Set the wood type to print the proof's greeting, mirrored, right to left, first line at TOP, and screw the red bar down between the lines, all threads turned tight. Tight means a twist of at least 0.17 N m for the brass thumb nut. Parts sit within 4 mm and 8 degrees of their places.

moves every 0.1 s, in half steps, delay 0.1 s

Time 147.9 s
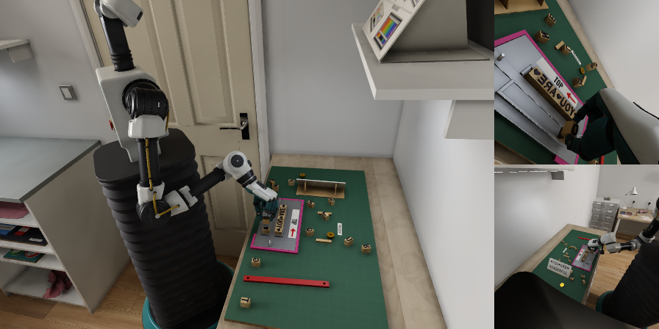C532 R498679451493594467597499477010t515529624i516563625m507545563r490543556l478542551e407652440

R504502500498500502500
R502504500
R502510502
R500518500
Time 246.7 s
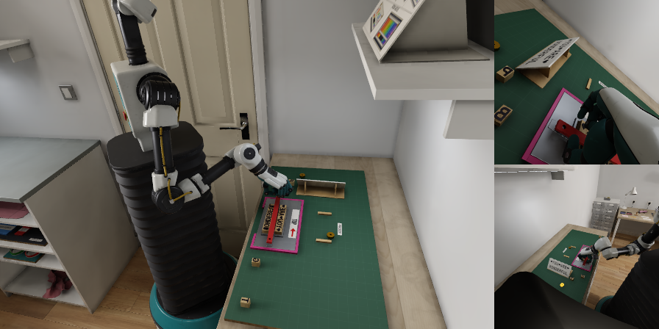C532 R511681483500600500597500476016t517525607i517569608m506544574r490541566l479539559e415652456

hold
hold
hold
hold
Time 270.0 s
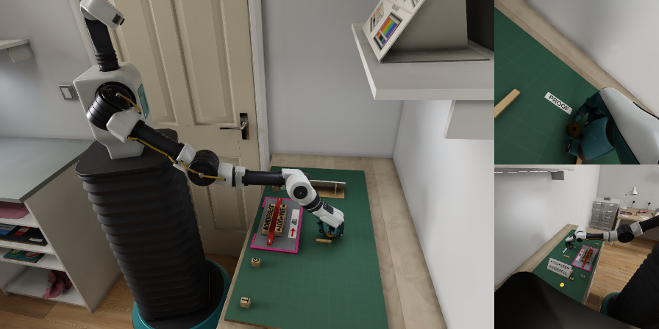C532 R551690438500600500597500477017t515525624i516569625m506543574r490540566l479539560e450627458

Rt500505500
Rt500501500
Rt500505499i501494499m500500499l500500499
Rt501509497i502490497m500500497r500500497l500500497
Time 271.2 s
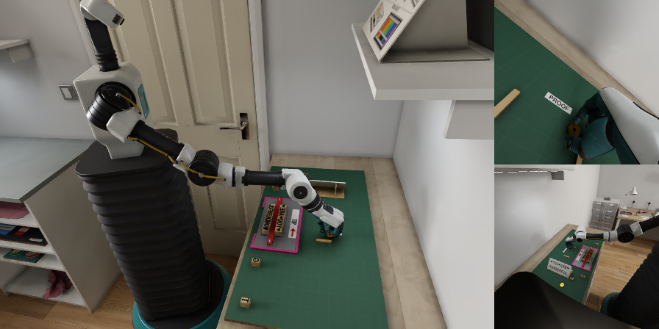C532 R551690438500600500597500477009t515529624i515563625m506544568r490540560l479540554e450627458

R498480502m500500497r500501498l500501498
R496464500
R496448500m500501498r499501499
R484446499500496500500
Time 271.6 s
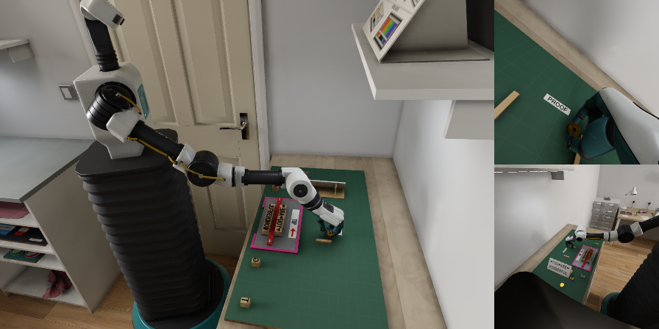C532 R551687438500600500597500477009t515529624i515563625m507544564r490541557l478541552e449627458

R460456496502484500500
R430474494500470500500m500501499r500501499l500501499
R401488492500458500500
R381496491500450500500
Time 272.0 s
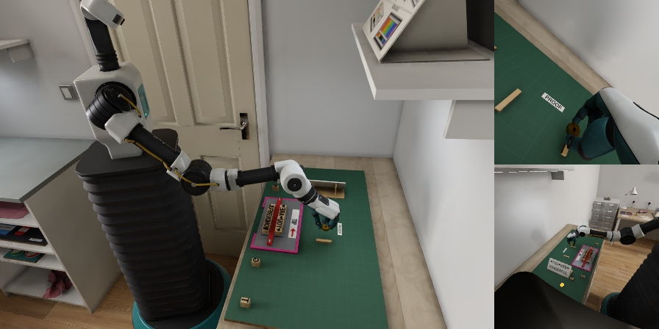C532 R545680437500600500599500486009t515529624i515563625m507545563r490542557l478541551e441635453

R369500488500444500500
R361502489500440502500
R361502491500440502500
R367502492502442502500
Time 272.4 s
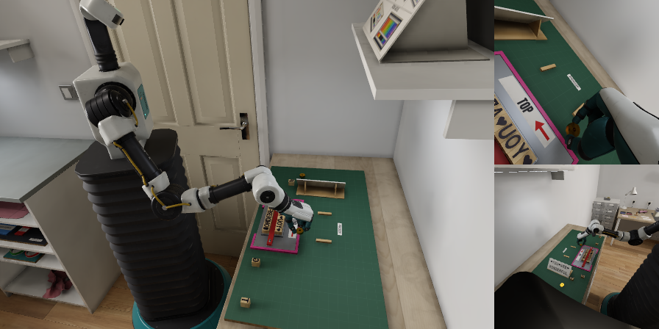C532 R521680434501600499598499520010t515529624i515563625m507545562r490542556l478542551e419645437

R395502494502454502500
R428500496502468502500
R464498500502484502500
R486498501
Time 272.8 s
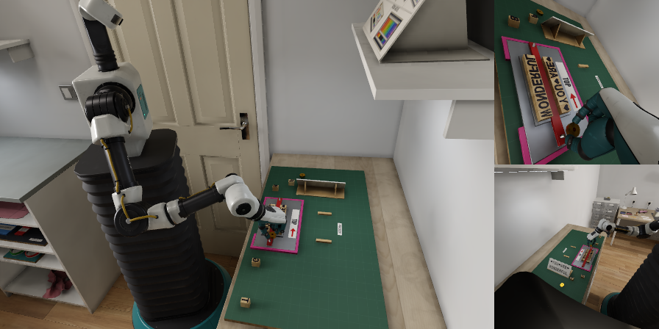C532 R500680433501600500587500550010t515529624i515563625m507545562r490542556l478542551e401641418

hold
R500498502
hold
hold
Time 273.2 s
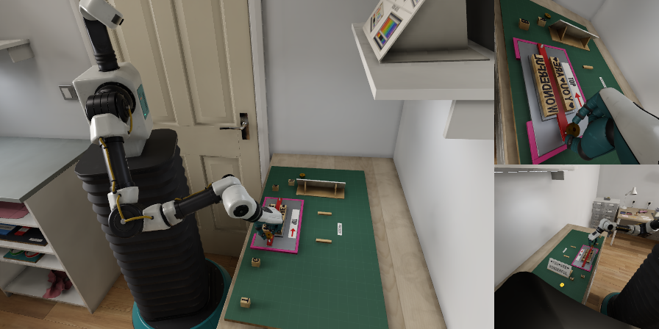C532 R499681433500600500586500552010t515529624i515563625m507545562r490542556l478542551e400640416

hold
hold
R502498502
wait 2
R500498500
hold
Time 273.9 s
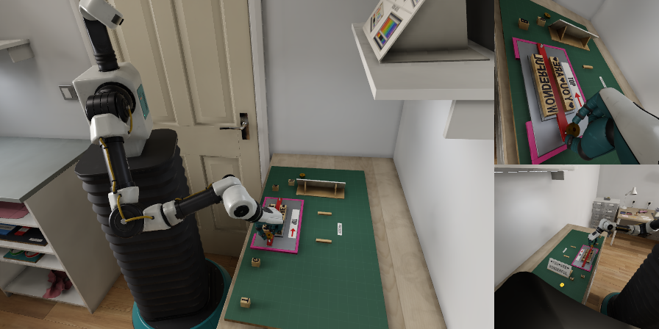C532 R499681433500600501586500552010t515529624i515563625m507545562r490542556l478542551e400640416

hold
R500498502
R500504502498498498500
R500508502
R500508502
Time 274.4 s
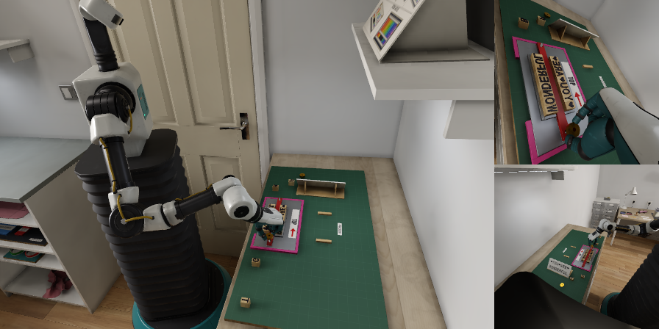C532 R499681432500600500585500552010t515529624i515563625m507545562r490542556l478542551e400640416

R500506502
R500506502
R500506502
R500506502
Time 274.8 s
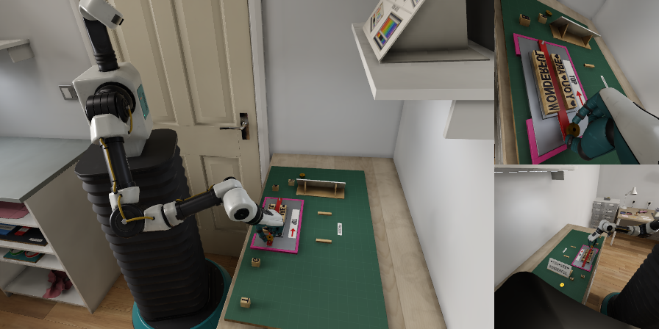C532 R499683432501600500585500553010t515529624i515563625m507545562r490542556l478542551e400641417

R500506502
hold
R500496502
hold
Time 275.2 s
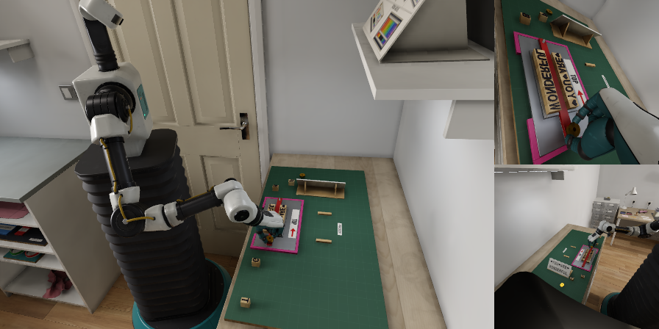C532 R499684433501600500585499553010t515530624i515563625m507545562r490542556l478542551e400641418

hold
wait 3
R498498502t501508498i501493498
R498498500t500503499i500498499
R496498498t500499500i500501500
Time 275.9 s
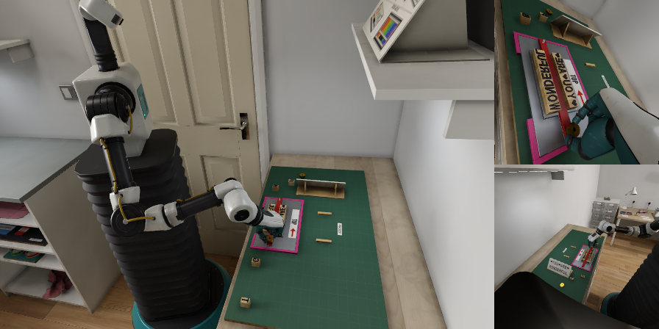C532 R499684433501600500585500553010t515529624i515563625m507545562r490542556l478542551e400641418

R492498496t500496500i500503500
R490498497t500495500i500503500
R488498497t500496500
R490498495
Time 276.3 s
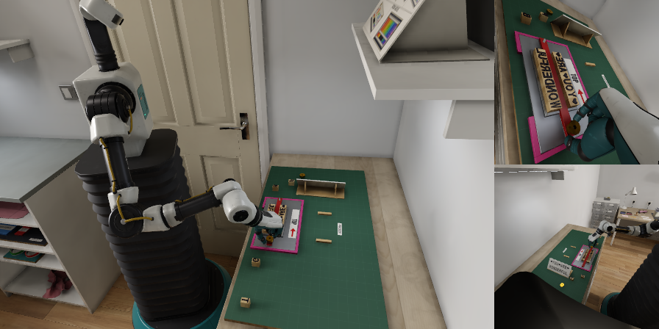C532 R498684432501600500585500553016t515527624i515569625m507545562r490542556l478542551e399641416

R493498490
R499498488i501495499
R501498486i501493499
R501498486i501491499
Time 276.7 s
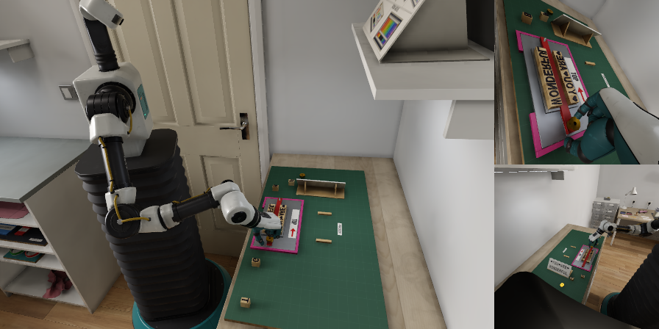C532 R497684430501600500585499553020t515525624i515573626m507545562r490542556l478542551e398639414

R499498486i501491498
R495498488i501490498
R489498491i501490498
R486498493i501491498
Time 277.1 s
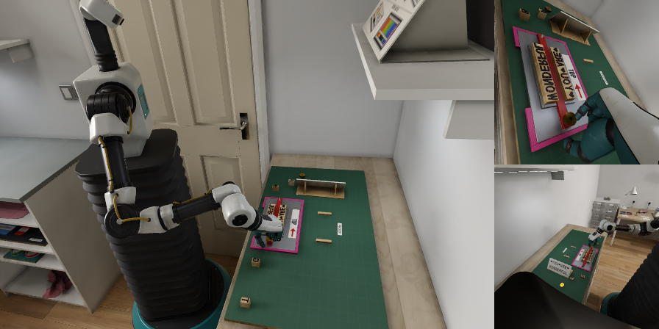C532 R498684428501600500585499553019t515524624i515571625m507545562r490542556l478542551e398638413

R486496495i501491498
R486496497
R484496503i501493499
R484496507
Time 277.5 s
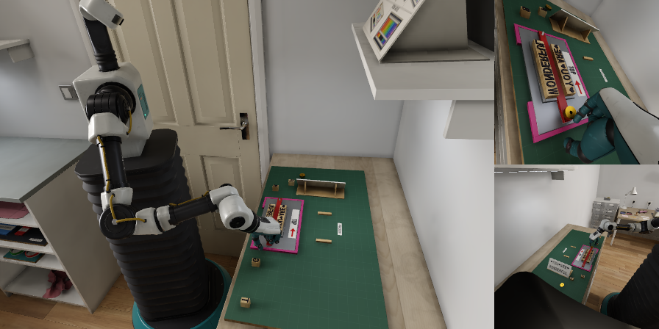C532 R496685426501600499585500552016t515524624i515565624m507545562r490542556l478542551e396636410

R485498509i501498500
R487498509i500500501
R487498511i500502501
R489498511i500504501
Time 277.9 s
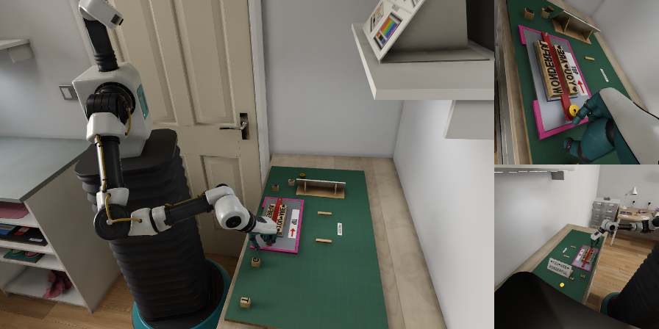C532 R494684426501600499585500552014t515525624i516561624m507545562r490542556l478542551e394635408

R491500513i500505501
R495500516i500506501
R495500518i500506501
R497500518i500507501
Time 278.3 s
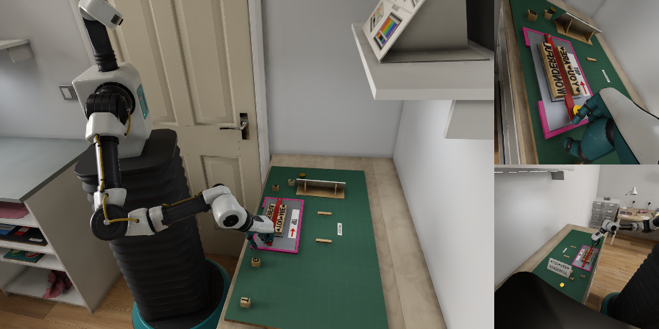C532 R492684427501600499585500552014t515525624i516562624m507545562r490542556l478542551e392635408

R497498518i500508502
R499498518i499509502
R503498518i499509502
R509500515i499509501
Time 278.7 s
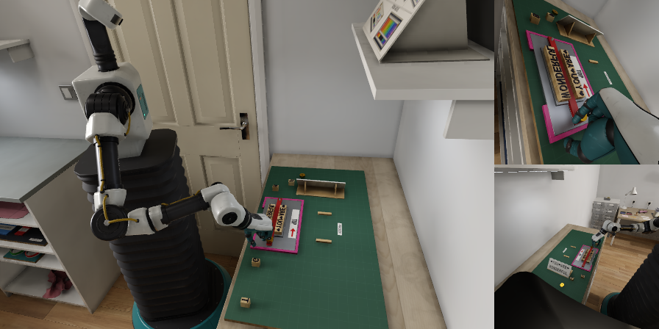C532 R491684430501600499585500552015t515525624i516565625m507545562r490542556l478542551e391636409

R511498515
R513498513i499509501
R513498513
R515498509
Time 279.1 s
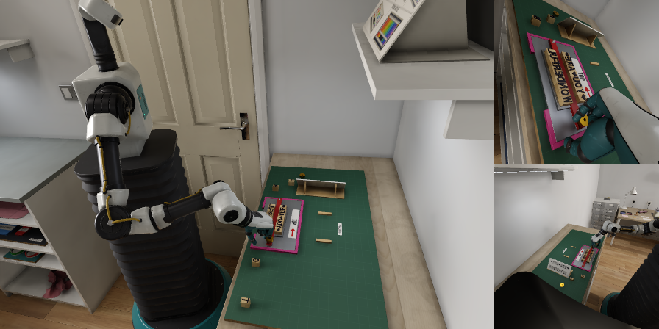C532 R492685432500600500585500553017t515525624i516569625m507545562r490542556l478542551e392638412

R514498503i499503500
R514496499i499500499
R512496497i499498499
R512496497i499497499
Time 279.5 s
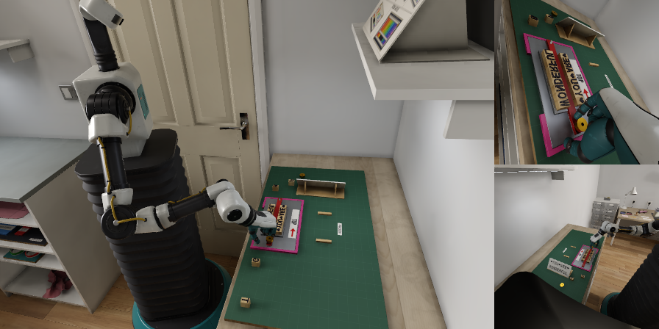C532 R494685433501600500585500553020t515525624i515574626m507545562r490542556l478542551e395640415

R510498495i500496499
R509498491i500496499
R507498488i500495500
R505498486i500494500
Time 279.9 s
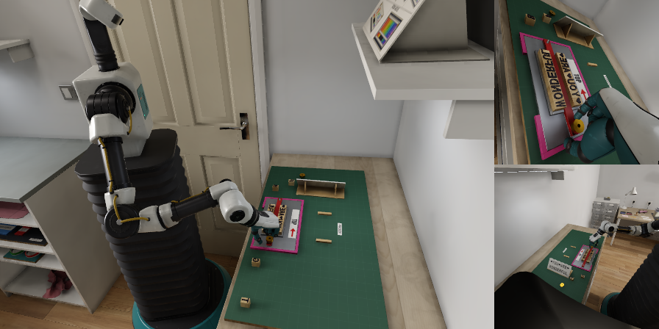C532 R496685432501600500585500553019t515524624i515572625m507545562r490542556l478542551e397640415

R505498486i500493500
R503498488i500492499
R501498488i501491498
R497498488i501491498
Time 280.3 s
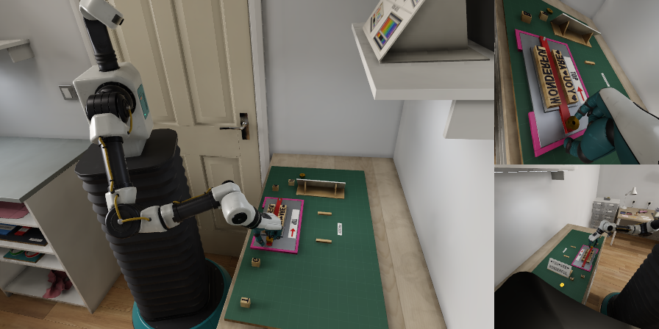C532 R498685430501600500585499553019t515524624i514572626m507545562r490542556l478542551e398639414

R493498488i501491498
R491496489i501491498
R489496489
R488498493i502491498
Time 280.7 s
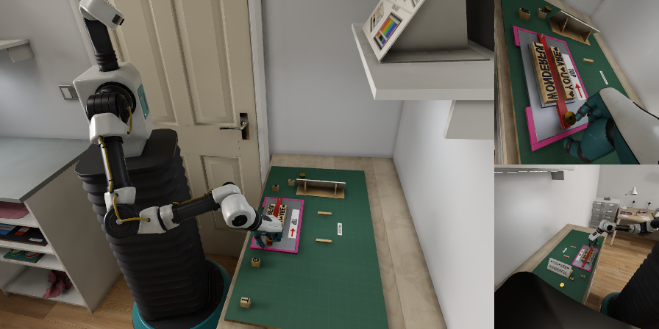C532 R498685427501600500585499552018t515524624i514570625m507545562r490542556l478542551e398638412

R484498497
R482498503i501494499
R482498505i501496500
R482498505i501498500
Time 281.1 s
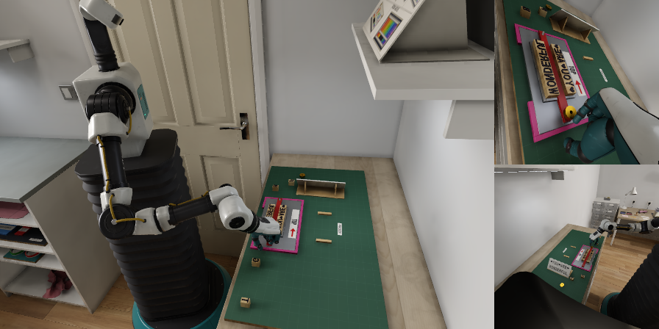C532 R496685426501600499585500552015t515524624i515564624m507545562r490542556l478542551e396636410

R484498507i501500501
R487498511i500502501
R489498515i500503501
R491498515i500505501
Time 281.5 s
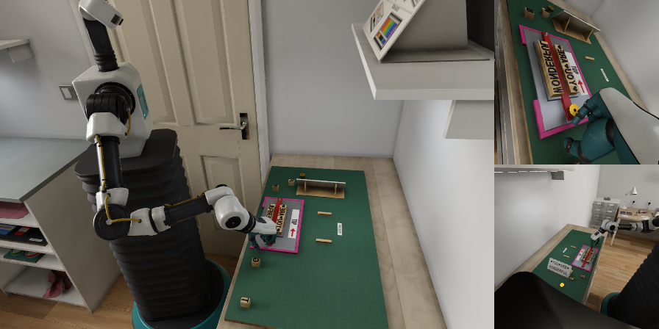C532 R493684426501600499585500552014t515525624i516561624m507545562r490542556l478542551e394635408

R491498517i500506501
R491500517i500507501
R493500518i499508501
R497500516i499508501
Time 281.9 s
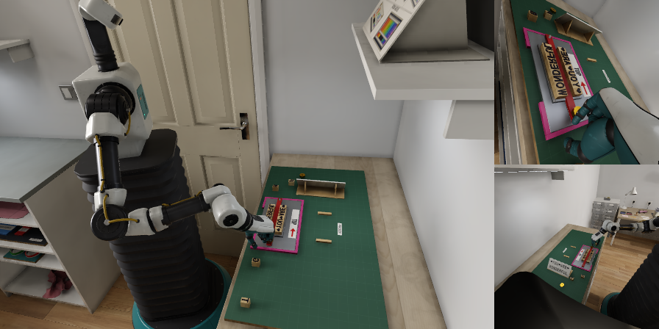C532 R491684428501600499585500552014t515525624i516563624m507545562r490542556l478542551e392635408

R501500518i499509501
R505500518i499509502
R507498518i499510502
R507498518
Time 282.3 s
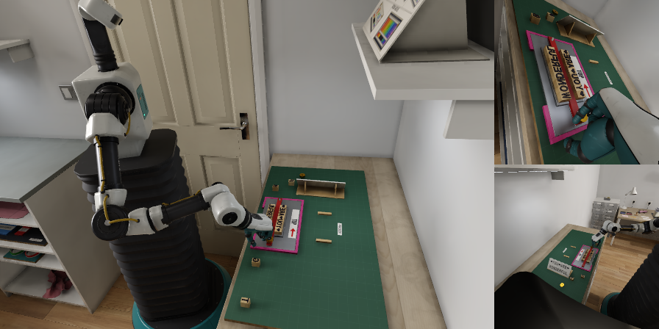C532 R491685430501600500585500552015t515525624i516564624m507545562r490542556l478542551e392637410

R509498513i499511501
R513498509
R516498505
R516498505
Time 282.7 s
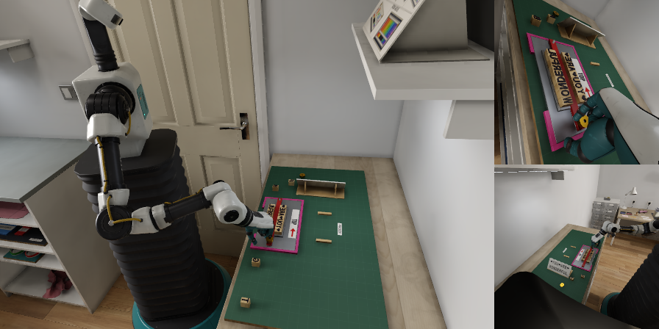C532 R492685433501600500585500553018t515525624i515571625m507545562r490542556l478542551e393639413

R514498503i499502500
R514496501i498500500
R512496497i499497500
R510496493i499496500
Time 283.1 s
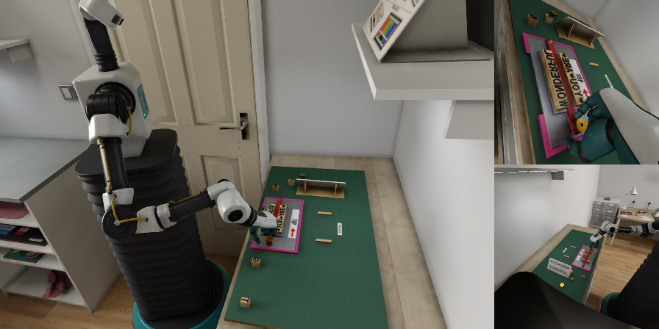C532 R495685433501600500585500553020t515525624i515575626m507545562r490542556l478542551e395640415

R507498492i500495500
R507498490i500495500
R507498490i501494499
R505498488i501493499
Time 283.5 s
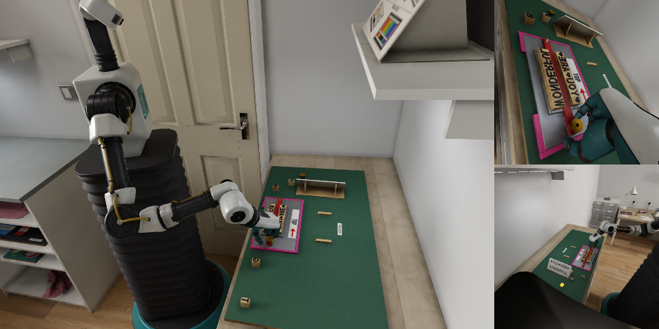C532 R497685432501600500585499553020t515524624i514573626m507545562r490542556l478542551e397640415

R501498488i501492499
R499498486i501492498
R497498486i501491498
R495498486i501490498
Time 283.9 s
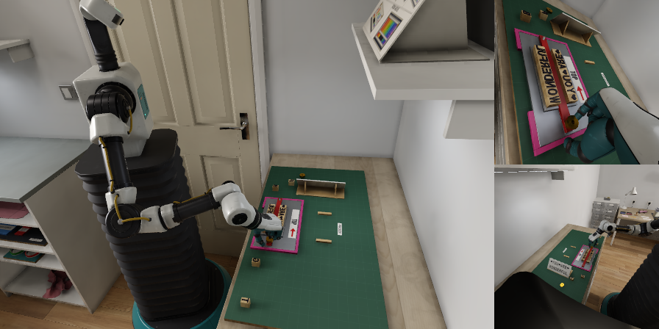C532 R498685429501600500585499553019t515524624i515572626m507545562r490542556l478542551e398639414

R493496488
R490498493i501491498
R486498495i501492498
R484498497i501493498
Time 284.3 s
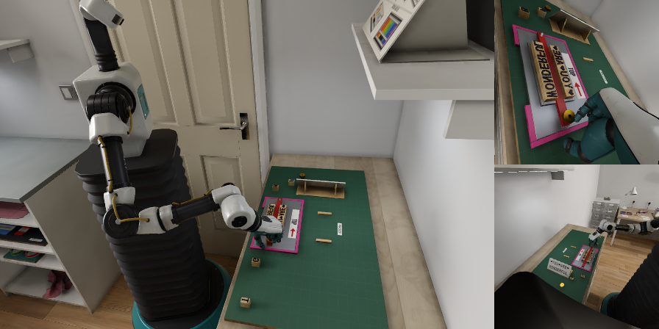C532 R498685427501600500585499552017t515524624i515568625m507545562r490542556l478542551e398637412

R484498499
R484496503i501496499
R484496507i501498500
R485498509i501499501
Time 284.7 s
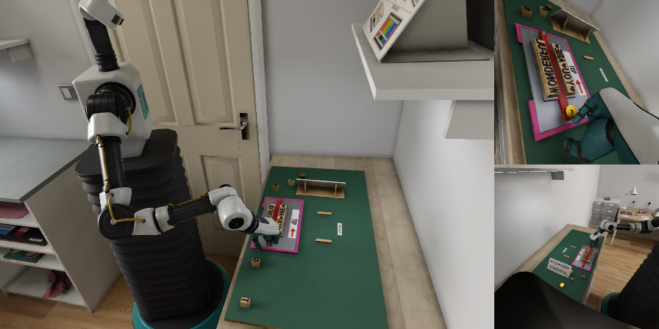C532 R495685425501600499585500552015t515525624i515563624m507545562r490542556l478542551e396636410

R487498511i501501501
R487498513i500502501
R487500513i500504501
R489500515i500505501
